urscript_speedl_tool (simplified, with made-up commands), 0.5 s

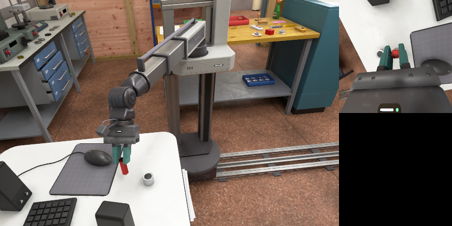R -172 490 470, -6 83 -55, -99 0 11, 18. Camera 602, -3 57 82, 100 6 0

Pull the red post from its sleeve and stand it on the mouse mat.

speedl(in_tool([0.008, 0.147, 0.006, -0.28, 0.00, 0.40]), a=5)
rq_move(255)
